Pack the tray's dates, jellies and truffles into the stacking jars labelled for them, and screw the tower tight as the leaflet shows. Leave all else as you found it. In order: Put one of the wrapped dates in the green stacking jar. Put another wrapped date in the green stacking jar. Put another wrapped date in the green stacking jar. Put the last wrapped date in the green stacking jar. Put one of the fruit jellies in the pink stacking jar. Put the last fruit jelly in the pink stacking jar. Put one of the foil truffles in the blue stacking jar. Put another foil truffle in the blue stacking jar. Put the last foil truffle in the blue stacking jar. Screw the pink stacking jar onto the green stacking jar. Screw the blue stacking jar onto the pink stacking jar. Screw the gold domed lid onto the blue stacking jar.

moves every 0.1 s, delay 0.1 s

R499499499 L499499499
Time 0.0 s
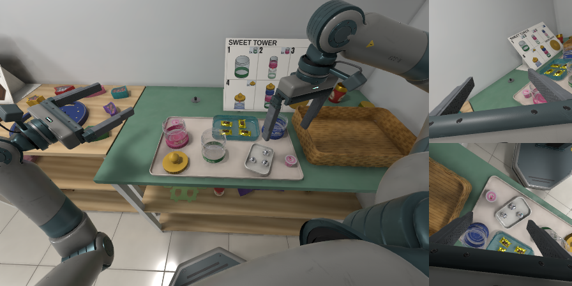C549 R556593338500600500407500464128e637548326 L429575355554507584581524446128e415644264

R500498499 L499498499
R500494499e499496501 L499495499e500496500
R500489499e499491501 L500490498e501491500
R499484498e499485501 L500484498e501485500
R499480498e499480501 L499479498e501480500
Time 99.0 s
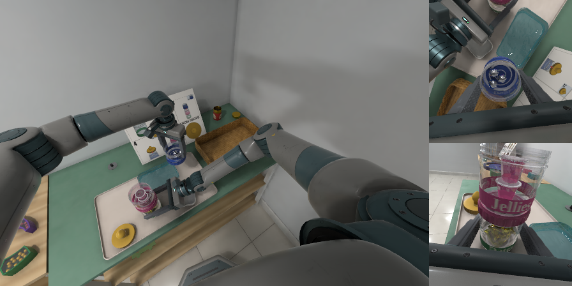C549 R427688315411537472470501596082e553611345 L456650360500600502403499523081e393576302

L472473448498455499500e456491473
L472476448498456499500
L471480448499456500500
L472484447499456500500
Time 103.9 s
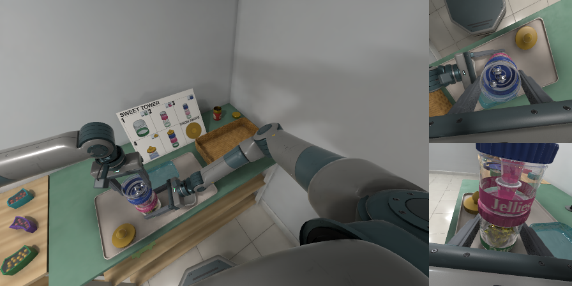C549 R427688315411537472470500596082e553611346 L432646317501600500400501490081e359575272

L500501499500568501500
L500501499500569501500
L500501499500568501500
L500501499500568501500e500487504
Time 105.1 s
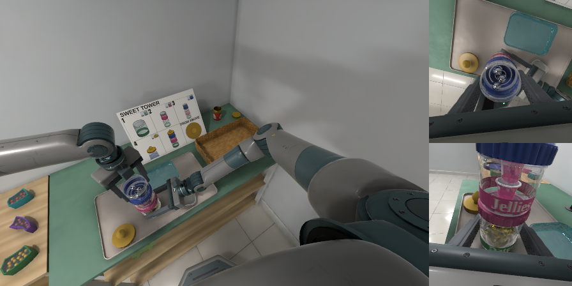C549 R427688315411537472470500596082e553611346 L432647316501600500563500577081e359566274

L500501500501559501500
L500501500501548501500
L500501499501535501500
L500501499501525500500
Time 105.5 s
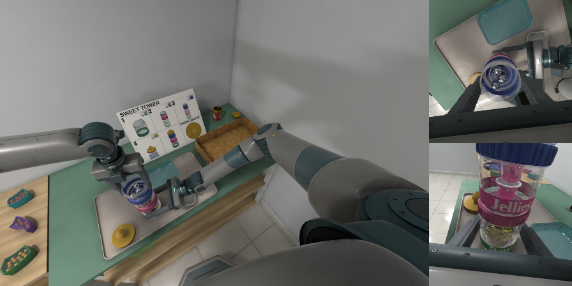C549 R427688315411537472470500596082e553611346 L432647316500600500599500516081e360563275

L500501500501519500500
L500501500501517500500
L500501500501516501500e501496502
L500501500501516501500
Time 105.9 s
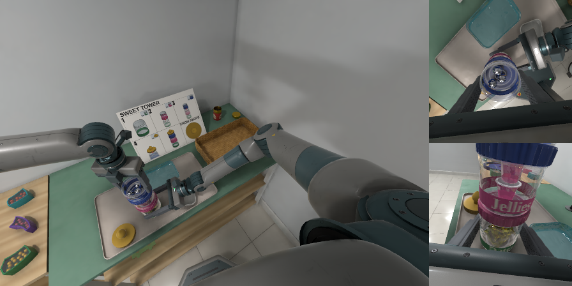C549 R427688315411537473471500596082e554611346 L432647316501600500600499496081e360562275

L500501500501517501500
L500501500501517500500
L500501500501517500500
L500501500501517500500
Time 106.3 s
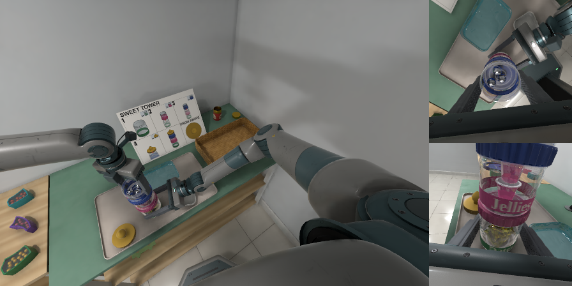C549 R427688315411537473471500596082e554612345 L432647316501600500597499475081e360561275

L500501500501518501500
L500501500501517501500
L500501500501515501500
L500501500501511500500
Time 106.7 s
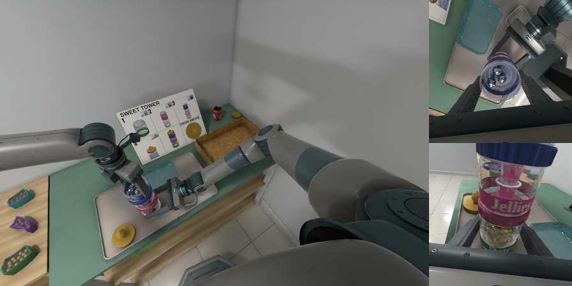C549 R427688315411537473471500596082e554612345 L432647316500600500591500459081e360560276

L500501500501509500500
L500501500501507500500
L501501500501507501500
R501499499500500500500 L501499499500500500500
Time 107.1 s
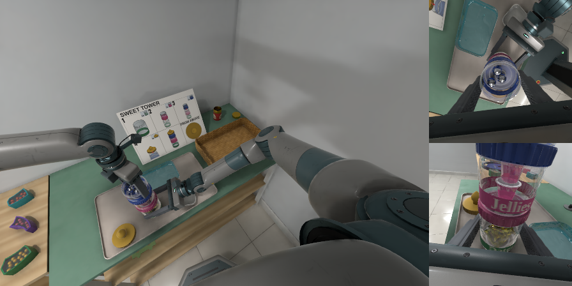C549 R427688315411537474472500596082e555613345 L432647317501600500588499453081e360560276

hold
hold
hold
L501499499
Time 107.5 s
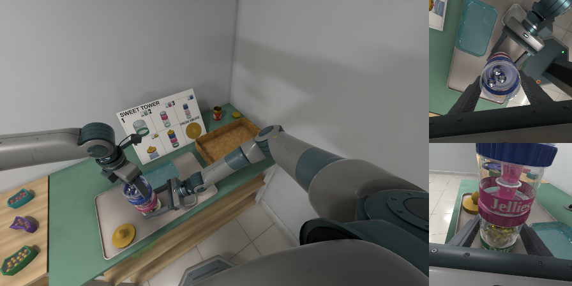C549 R427688315411537474472500596082e555613344 L432647316501600500588499452081e360560275

L501499499500499500527
hold
hold
hold
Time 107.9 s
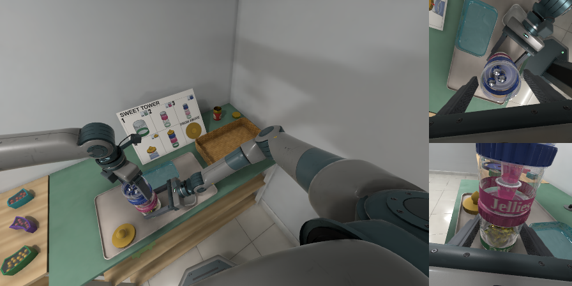C549 R427688315411537474472500596082e555613344 L432647316501600500588499453108e360560275

hold
L501485499
L501467499
L498449496500495500500
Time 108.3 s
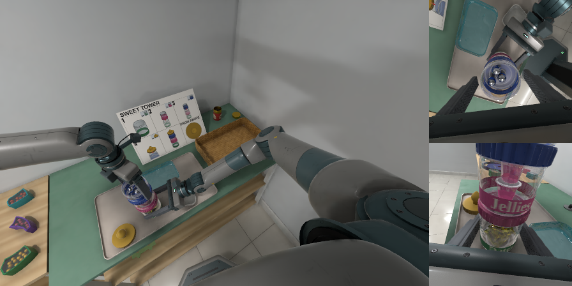C549 R427688315411537474472500596082e555613344 L432643316501600500588499453108e360558275

L494441491500489500500
L487450482500478500500
L481466473500468500500e482480470
L475487467499460501500e479491465
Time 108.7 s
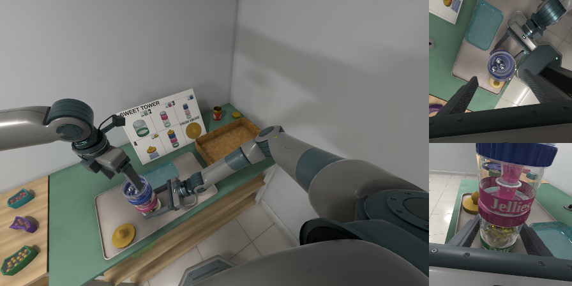C549 R427688315411537474472500596082e555613344 L429627313501600500595499468108e357549271

L473501466499457501500e479499463
L474512466499456500500
L475517468500456500500
L477522470500456500500
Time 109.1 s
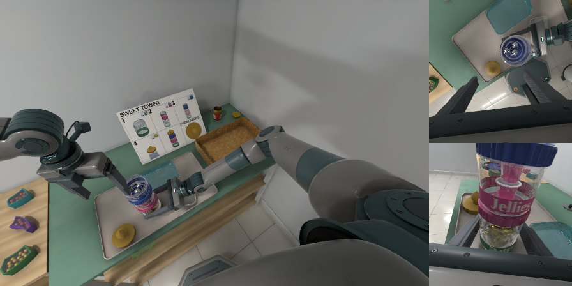C549 R427688315411537474472500596082e555613344 L418628300501600501597499526108e348549254

L480526472500456501500
L484529477499456501500
L487532481499456501500
L490535486500456500500e495522483
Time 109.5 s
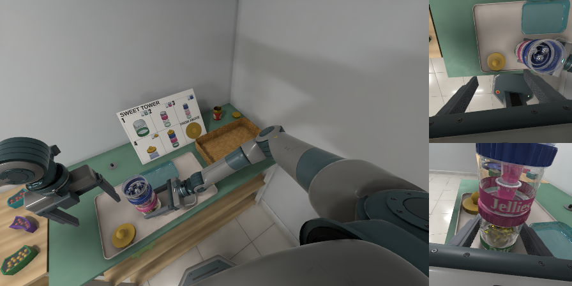C549 R427688315411537474472500596082e556613345 L412638292500600500570500571108e344556244

L493538489500456500500e497522488
L496541493500457500500
L498544496500457501500
L500546498500456501500
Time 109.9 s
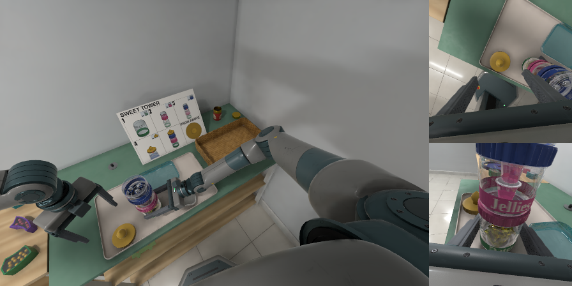C549 R427688315411537474472500596082e555613345 L410653289500600500525500597108e343565241

L501546499501456501500
L501546499501456500500
L501546499501457500500
L501543499500460500500e506528501
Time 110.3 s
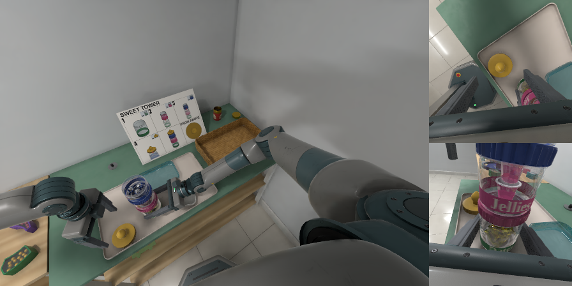C549 R427688315411537474472500596082e555613344 L409667289500600500479500598108e344574241

L502538499500464500500
L501529500500472500500
L501520499501480500500
L501511499501488500500
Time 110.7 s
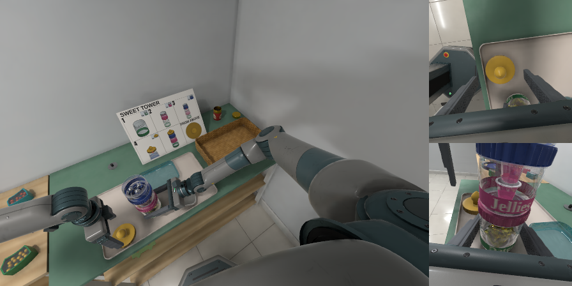C549 R427688315411537474472500596082e555613344 L409681289500600500439500579108e347584240

hold
hold
L501499500
hold
L501500500
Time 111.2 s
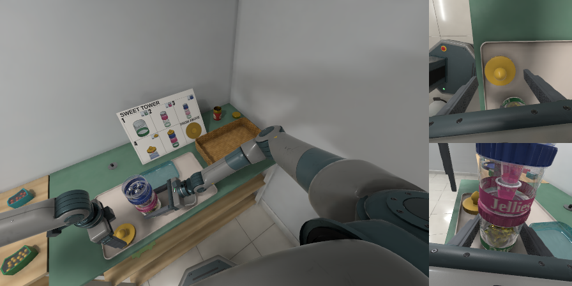C549 R427688315411537474472500596082e555613345 L409682289500600500435500576108e347585240

L502509500
L503520500
L503529500
L502531500
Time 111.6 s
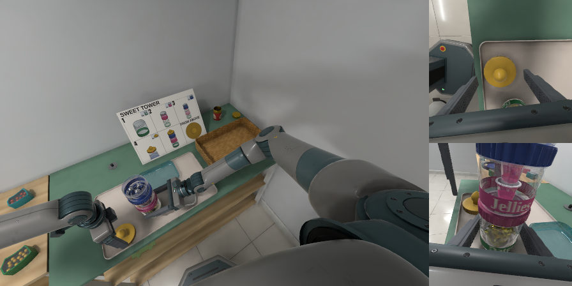C549 R427688315411537474472500596082e555613345 L410688289500600500435500576108e348588241

L501528499
L501523499
L501514499
L501506500500500501460
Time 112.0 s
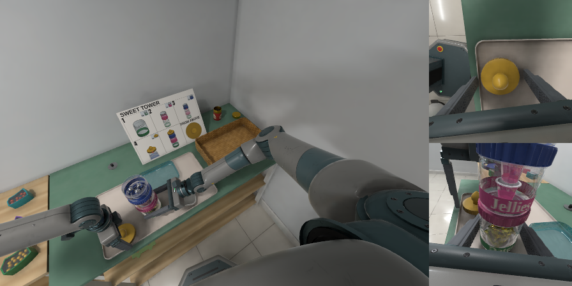C549 R427688315411537474472500596082e555613345 L410695289500600500436500577108e350592241

L501506500500499501460
L500506501501499502460
L497506503502499502490
L497505503502499502490
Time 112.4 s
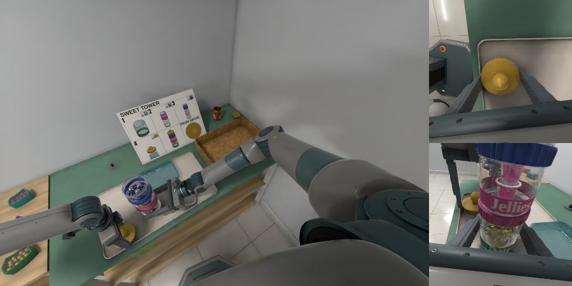C549 R427688316411537474472500596082e554613345 L410695289501600498436502576088e349593242

L497492503502499502490e498494501
L497474503e495486500
L500453501e491475499
L502438499e489469497
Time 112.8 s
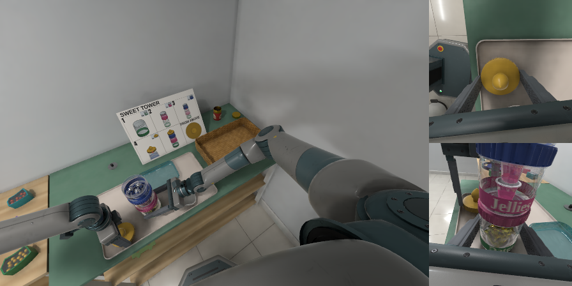C549 R427688315411537474472501596082e555613344 L410689289500600500435500576088e349589241

L503432499500498500500e490466499
L503430501499496500500
L504431503499493500500
L506431505499491500500
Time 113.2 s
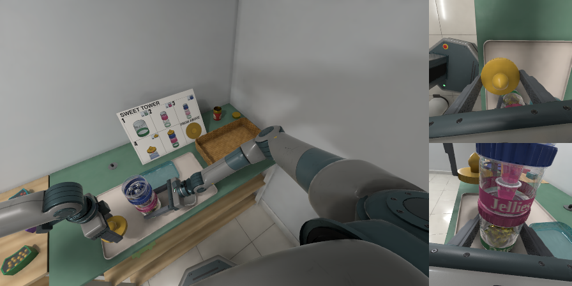C549 R427688315411537474472500596082e555613344 L410665290500600501432499573088e345577241

L508432507499486500500
L511432510499481500500
L514439514500472500500e504472523
L518447518500465500500e508476530
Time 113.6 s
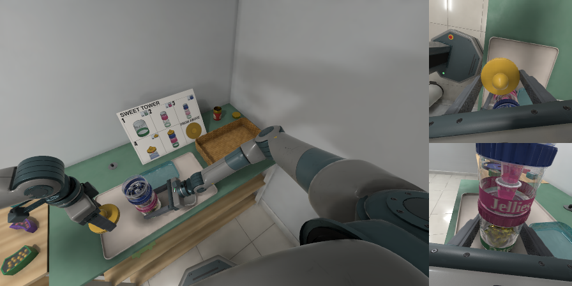C549 R427688315411537474472500596082e555613345 L413645293500600500420500561088e344570243

L520462521500460500500e510481533
L521475523499458500500e513491535
L521487523500457500500e514497533
L520492523500457500500
